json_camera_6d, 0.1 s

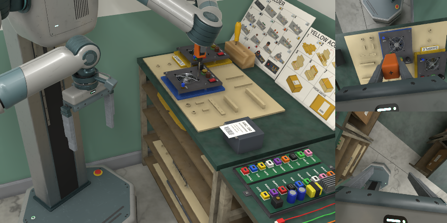R -214 64 1185, -1 82 57, -64 43 -63, 128. L 145 -283 1835, -1 82 57, -38 -53 76, 42. Base. Camera 1027, 1 -82 -57
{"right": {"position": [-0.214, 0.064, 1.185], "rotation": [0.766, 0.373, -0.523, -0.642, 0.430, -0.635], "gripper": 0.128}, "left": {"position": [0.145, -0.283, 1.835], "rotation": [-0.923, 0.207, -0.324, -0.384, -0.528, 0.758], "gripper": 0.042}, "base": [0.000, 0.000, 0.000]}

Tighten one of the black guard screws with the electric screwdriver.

{"right": {"position": [-0.215, 0.064, 1.185], "rotation": [0.766, 0.372, -0.524, -0.642, 0.430, -0.634], "gripper": 0.128}, "left": {"position": [0.145, -0.283, 1.835], "rotation": [-0.923, 0.207, -0.324, -0.384, -0.528, 0.758], "gripper": 0.032}, "base": [0.000, 0.000, 0.000]}
